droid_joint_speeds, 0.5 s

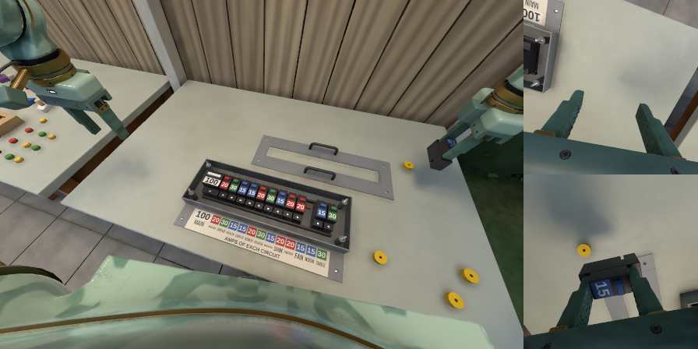R joints 99 63 -87 89 -127 114 91, 509 -405 163, 2 0 -100, -98 21 -2, 43. L joints 124 81 -105 115 142 -123 73, 388 406 211, -1 0 -100, 7 100 0, 66. Torso joints 324. Base. Head 9 56. Camera 141 11 487, 55 9 -83, 15 -99 0

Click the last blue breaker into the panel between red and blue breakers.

[0.12, -0.01, -0.15, 0.56, 0.14, -0.10, -1.07, 0.72, 0.00, 0.00, 0.00, 0.00, 0.00, 0.00, 0.00, 0.40, 0.001, 0.000, 0.000, 0.000, 0.00, 0.00]
